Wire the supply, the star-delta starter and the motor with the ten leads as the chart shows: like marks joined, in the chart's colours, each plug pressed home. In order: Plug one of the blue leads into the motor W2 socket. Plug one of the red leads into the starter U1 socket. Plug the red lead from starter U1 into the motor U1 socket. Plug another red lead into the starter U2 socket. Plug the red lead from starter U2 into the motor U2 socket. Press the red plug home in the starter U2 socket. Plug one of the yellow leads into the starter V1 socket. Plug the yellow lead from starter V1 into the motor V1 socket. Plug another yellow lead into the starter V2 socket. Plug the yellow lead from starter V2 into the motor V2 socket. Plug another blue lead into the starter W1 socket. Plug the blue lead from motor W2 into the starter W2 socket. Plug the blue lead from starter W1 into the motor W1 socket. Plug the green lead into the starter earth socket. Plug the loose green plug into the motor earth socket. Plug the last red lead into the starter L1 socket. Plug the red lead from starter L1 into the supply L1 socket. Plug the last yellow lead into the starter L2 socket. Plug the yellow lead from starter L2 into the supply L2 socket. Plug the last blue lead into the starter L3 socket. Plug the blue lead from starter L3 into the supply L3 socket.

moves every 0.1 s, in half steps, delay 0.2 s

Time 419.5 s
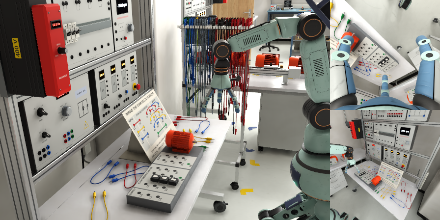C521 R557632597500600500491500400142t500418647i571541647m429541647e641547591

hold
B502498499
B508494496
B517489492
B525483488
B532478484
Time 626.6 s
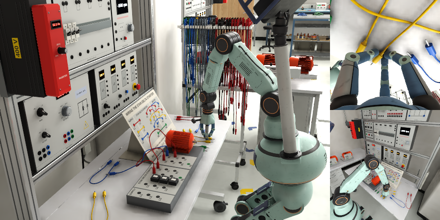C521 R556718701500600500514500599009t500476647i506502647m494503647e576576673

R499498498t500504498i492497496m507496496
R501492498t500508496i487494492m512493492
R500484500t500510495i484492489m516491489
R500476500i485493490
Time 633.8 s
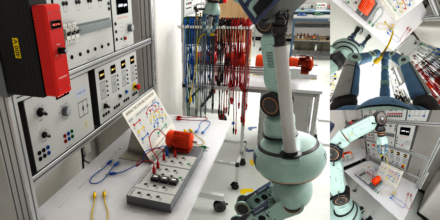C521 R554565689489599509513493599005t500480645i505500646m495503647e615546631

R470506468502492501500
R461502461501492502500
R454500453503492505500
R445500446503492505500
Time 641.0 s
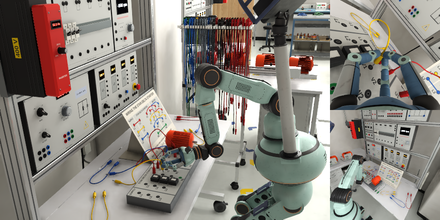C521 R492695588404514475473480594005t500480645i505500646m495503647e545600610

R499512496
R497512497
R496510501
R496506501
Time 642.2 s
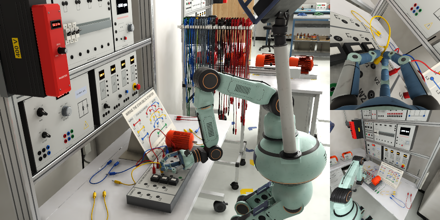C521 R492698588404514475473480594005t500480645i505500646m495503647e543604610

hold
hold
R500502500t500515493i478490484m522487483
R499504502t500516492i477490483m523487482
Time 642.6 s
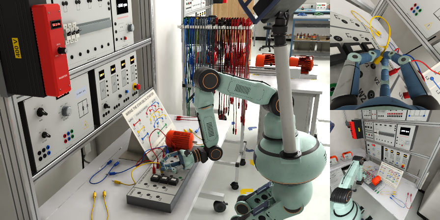C521 R492698588404514475473480594005t500480646i505500646m495503647e543604610

R503502503
R505502504
R505504506501500496500t500518491i474488480m526485479
R505504506502500492500t500519490i473487478m527484477
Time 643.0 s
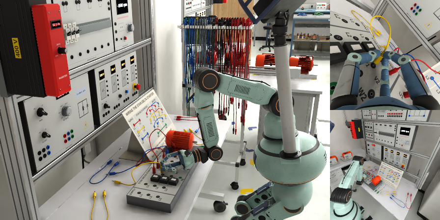C521 R492699588404514475473480594005t500480645i505500646m495503647e543604610

R506504508503500490500t500522489i470486475m530483474
R506506508503500490500t500523488i469485473m531483472
R503506505504500487500m531483472
R500506500505500485500
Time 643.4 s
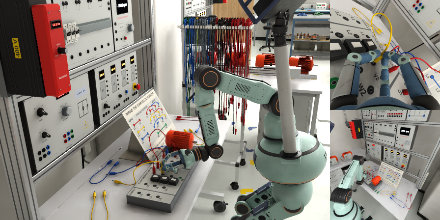C521 R493699589405519475472480594004t500480645i505500646m495502647e544602611

R498504499503500488500
hold
hold
hold
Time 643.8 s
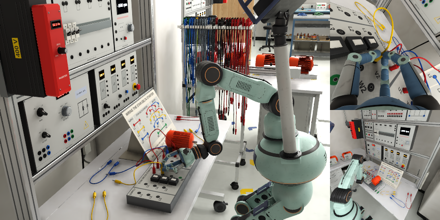C521 R493700589407527476470481593004t500481645i504499646m495502647e546597612

R500500500t500526484i466483466m535481465
R501500498t500527484i465483465m536480464
R501502498t500527483m536480463
R498504499501500498500i465483465
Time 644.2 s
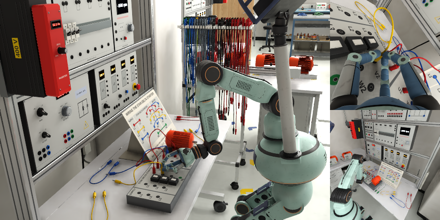C521 R493700589407528476470481593003t500481645i504499646m495502647e546597612

R498508499503500490500
R498512499505500483500t500525485i466483467m535480465
R498518499504500487500t500521488i469485472m531482471
R496522499t500517492i473487478m527484477
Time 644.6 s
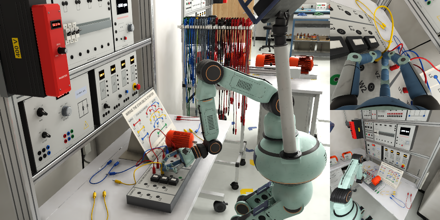C521 R493701589409533476469481593002t500482644i505500646m496503646e547594612

Rt500511496i476490483m522488483
Rt500507498i480492487m517490487
Rt500502500i484494492m512493492
Rt500498501i489497495m507495496
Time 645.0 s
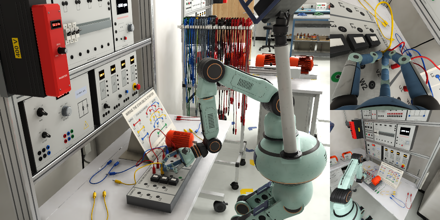C521 R494701589409534476469482593002t500485643i507501647m497503646e547594612

hold
R491510495
R491500495
R491498495
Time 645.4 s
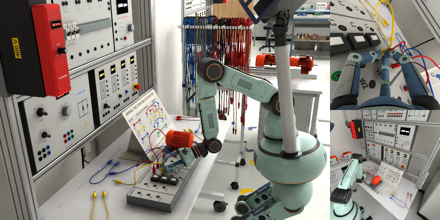C521 R494702590409535477469481593004t500483644i509502648m497502646e547594612

hold
R493500496
hold
hold
R497500497
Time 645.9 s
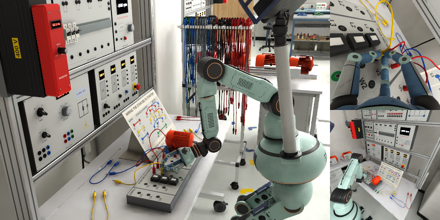C521 R494702589410536477469481593004t500482644i508501648m496502647e548593612

R502500501
R503502503
R502504501
R500506500
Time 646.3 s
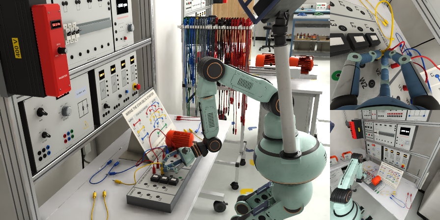C521 R494701590409536477469481593004t500482645i508501648m496502647e548593612

R500510500
R500514500
R501516498
R499514498t500501500i486497493
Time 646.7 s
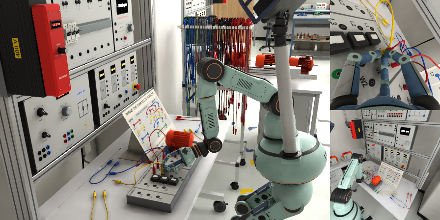C521 R494702590409535477469481593005t500482645i509501648m497501646e547594613

Ri484496492
Rt500500501
R499508498
Ri482496492
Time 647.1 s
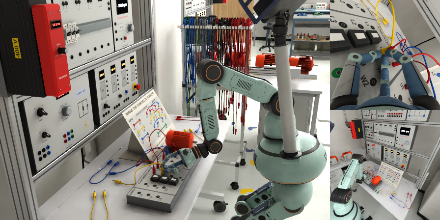C521 R494703590409535477469481593004t500482645i511502649m499500645e546595612

R499510498
R499512498
Rt500502499i487494493m506499497
R497502497i488494494
hold
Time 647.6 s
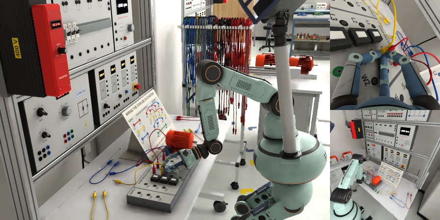C521 R495705590409535477469481593003t500482645i507503648m498498645e546596612

hold
R497508497
R497514497
R497516497
hold
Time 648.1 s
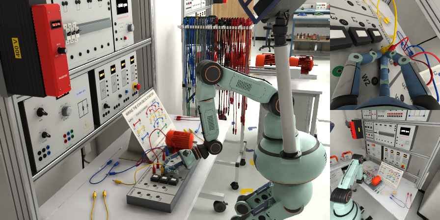C521 R495705590409536477469481593002t500483645i508503649m499499645e546596612

Rt500501500i486493492m505498497
R495510496498500501500i485493492
Rt500501500
hold
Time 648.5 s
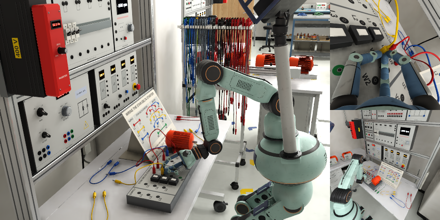C521 R495706590410537477468480593003t500484645i509504650m501499645e546596612

hold
R495506496
R495502496
hold
R495502494
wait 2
Rt500485499i499500497m489506506
Rt500488497m484509507
Rt500488497m481511508
